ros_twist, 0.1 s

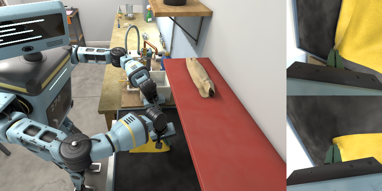R 675 -146 36, 36 6 -93, -92 -15 -36, 2. L 632 46 36, 37 5 -93, -92 -14 -37, 2. Base. Camera 590 -599 746, -6 74 -67, 100 9 0

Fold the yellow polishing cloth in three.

right_twist: {linear: {x: -0.013, y: -0.004, z: 0.011}, angular: {x: -0.01, y: 0.04, z: 0.00}}
right_gripper: {position: 0.004}
left_twist: {linear: {x: -0.006, y: 0.003, z: 0.005}, angular: {x: -0.02, y: 0.04, z: 0.00}}
left_gripper: {position: 0.000}
cmd_vel: {linear: {x: 0.000, y: 0.000}, angular: {z: 0.00}}
